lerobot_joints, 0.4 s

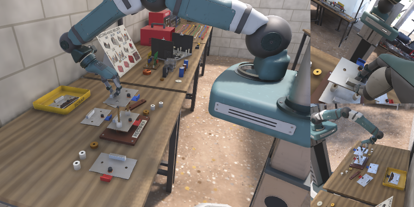R joints -19 67 57 101 -163, 538 139 173, -9 -22 -97, -99 -9 11, 7, tips 15 35 124, 24 55 126, 6 59 124. Torso joints 763. Base. Camera -23 687 552, 48 -73 -49, -83 -56 2
{"j1.pos": -19.0, "j2.pos": 66.7, "j3.pos": 57.4, "j4.pos": 100.7, "j5.pos": -162.8, "grip.pos": 7, "thumb_x.pos": 15.2, "thumb_y.pos": 34.9, "thumb_z.pos": 123.6, "index_x.pos": 23.6, "index_y.pos": 54.8, "index_z.pos": 125.8, "middle_x.pos": 6.2, "middle_y.pos": 59.1, "middle_z.pos": 124.5, "t1.pos": 763.5, "forward.pos": 0.0, "left.pos": 0.0, "turn_left.pos": 0.0}

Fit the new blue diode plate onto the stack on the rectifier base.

{"j1.pos": -18.9, "j2.pos": 67.5, "j3.pos": 56.8, "j4.pos": 100.5, "j5.pos": -162.9, "grip.pos": 0, "thumb_x.pos": 17.0, "thumb_y.pos": 54.0, "thumb_z.pos": 116.6, "index_x.pos": 20.3, "index_y.pos": 41.1, "index_z.pos": 119.6, "middle_x.pos": 5.5, "middle_y.pos": 51.9, "middle_z.pos": 121.2, "t1.pos": 763.6, "forward.pos": -0.1, "left.pos": 0.0, "turn_left.pos": 0.0}
